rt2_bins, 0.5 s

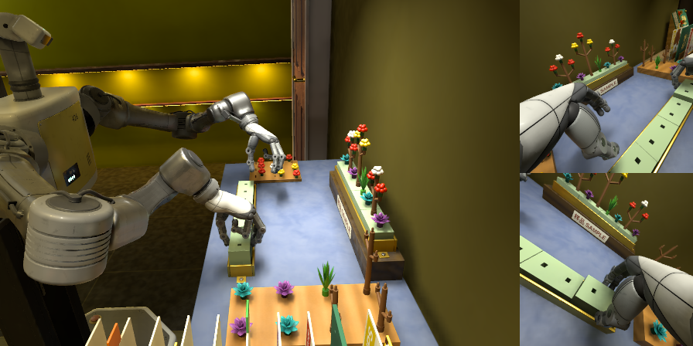R 569 -160 57, 2 0 -100, 100 -2 2, 46, tips 13 18 134, 25 81 136, 7 81 135, -11 46 60. L 630 141 111, -9 -41 -91, -92 39 -9, 62, tips 12 -12 134, 25 -89 136, 7 -90 135, -11 -44 71. Base. Camera 640 -918 586, -2 91 -42, 100 0 -5

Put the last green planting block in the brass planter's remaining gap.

0 128 128 114 128 128 128 177 128 128 128 128 128 128 128 128 128 128 128 128 128 128 128 128 128 128 103 128 128 128 128 128 128 128 128 128 128 128 128 128 128 128
